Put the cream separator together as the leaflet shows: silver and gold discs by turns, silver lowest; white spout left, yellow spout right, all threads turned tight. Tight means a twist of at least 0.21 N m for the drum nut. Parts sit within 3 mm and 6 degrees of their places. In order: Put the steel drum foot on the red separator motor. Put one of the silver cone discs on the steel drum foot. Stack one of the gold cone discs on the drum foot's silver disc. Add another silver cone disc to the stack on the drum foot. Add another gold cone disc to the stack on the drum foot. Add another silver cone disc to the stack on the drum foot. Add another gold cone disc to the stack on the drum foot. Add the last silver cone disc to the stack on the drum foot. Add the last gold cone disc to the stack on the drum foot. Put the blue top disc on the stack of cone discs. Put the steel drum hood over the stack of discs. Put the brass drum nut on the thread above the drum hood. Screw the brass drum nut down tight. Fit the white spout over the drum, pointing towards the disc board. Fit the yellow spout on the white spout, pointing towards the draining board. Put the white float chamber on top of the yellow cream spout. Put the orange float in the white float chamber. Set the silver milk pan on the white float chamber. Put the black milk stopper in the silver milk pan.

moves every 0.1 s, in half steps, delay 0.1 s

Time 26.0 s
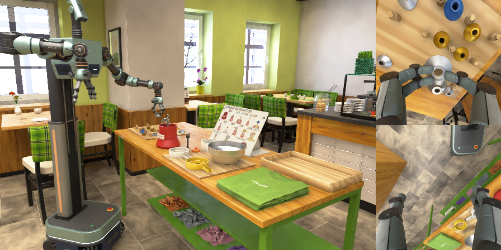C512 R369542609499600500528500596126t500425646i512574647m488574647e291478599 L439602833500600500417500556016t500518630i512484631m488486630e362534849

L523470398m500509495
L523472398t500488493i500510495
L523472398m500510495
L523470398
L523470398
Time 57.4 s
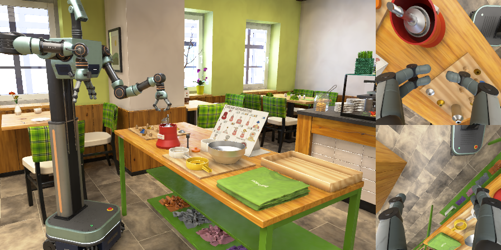C512 R369542609500600500528500596126t500425646i512574647m488574647e290478599 L452585760508600496404509526026t500522630i512479631m488479631e376553784

L464542601503490514500
L462542601504488516500
L462542601505488511500
L460542602503488505500
L458540602500490502500
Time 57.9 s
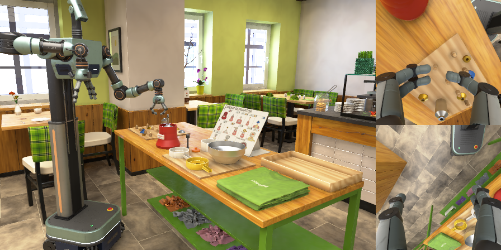C512 R369543609499600500528500596126t500425646i512574647m488574647e290478599 L443596786499600499401499516026t500522630i512479631m488479631e369555809

L460538600500490500500
L460540602500488500500
L461540597500488498500
L460542600500490498500
L461540597500490500500
